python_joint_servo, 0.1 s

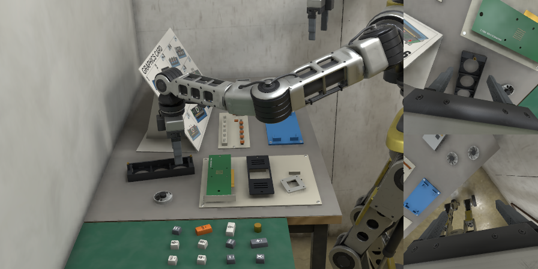R joints 109 57 -90 123 -72 98 -113, 347 -207 235, 0 0 -100, 0 -100 0, 110. L joints 66 53 -62 64 -106 91 -135, 518 434 59, 0 0 -100, -62 78 0, 78. Torso joints 436. Base. Camera -186 1391 722, 48 -75 -46, -86 -51 -7
right.servo_j([1.903, 0.998, -1.565, 2.147, -1.262, 1.709, -1.970])
right.gripper.move(0.110)
left.servo_j([1.146, 0.926, -1.077, 1.110, -1.858, 1.587, -2.352])
left.gripper.move(0.078)
torso.move(0.436)
base.move(0.000, 0.000, 0.000)

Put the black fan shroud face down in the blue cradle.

left.servo_j([1.107, 0.912, -1.087, 1.085, -1.864, 1.532, -2.370])
